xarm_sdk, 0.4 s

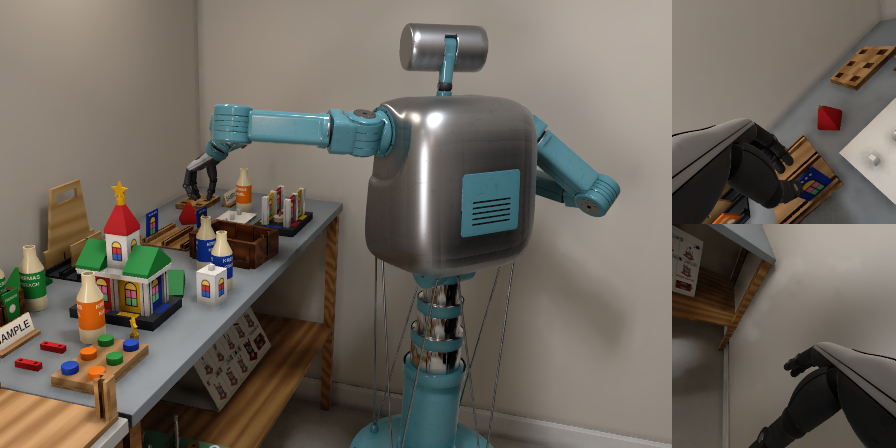R 249 -350 0, -9 0 -100, 100 0 -9, 96, tips 15 -12 123, 21 106 124, 4 106 125. L 517 484 130, -3 -3 -100, -73 -69 5, 22, tips 15 -28 124, 21 -65 126, 4 -65 126. Base. Camera -1279 1075 664, 82 -48 -31, -49 -87 4
right.set_servo_cartesian([248.8, -349.6, 0.2, -174.7, -0.1, 90.0])
right.set_gripper_position(850)
right.move_thumb(15.0, -12.0, 123.1)
right.move_index(21.2, 105.6, 124.2)
right.move_middle(4.0, 106.3, 125.3)
left.set_servo_cartesian([517.5, 484.4, 129.7, 177.4, 0.0, -46.7])
left.set_gripper_position(195)
left.move_thumb(15.2, -28.4, 124.5)
left.move_index(21.2, -65.5, 125.7)
left.move_middle(3.6, -65.5, 125.9)
base.move(0.0, 0.0, 0.0)

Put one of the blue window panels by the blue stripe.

right.set_servo_cartesian([248.8, -349.7, 0.3, -174.7, -0.1, 90.0])
left.set_servo_cartesian([518.0, 488.5, 116.7, 177.6, 0.0, -46.7])
left.set_gripper_position(196)
left.move_thumb(14.8, -28.2, 124.5)
left.move_index(21.2, -65.1, 125.7)
left.move_middle(3.6, -65.0, 125.8)
base.move(0.1, 0.1, 0.0)
